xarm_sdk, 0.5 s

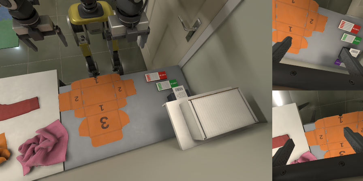R 346 -208 294, 0 0 -100, 0 100 0, 110. L 496 88 383, 0 0 -100, 0 100 0, 110. Base. Camera 787 -13 757, -29 20 -93, 30 95 11
right.set_servo_cartesian([345.8, -208.1, 293.8, 180.0, 0.1, 180.0])
right.set_gripper_position(850)
left.set_servo_cartesian([496.3, 88.0, 382.9, 180.0, 0.1, -179.9])
left.set_gripper_position(850)
base.move(0.0, 0.0, 0.0)

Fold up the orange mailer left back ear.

right.set_servo_cartesian([345.6, -208.2, 294.2, 180.0, 0.0, 180.0])
left.set_servo_cartesian([496.2, 88.4, 383.1, 180.0, 0.0, -179.9])
base.move(87.4, -3.6, -4.9)
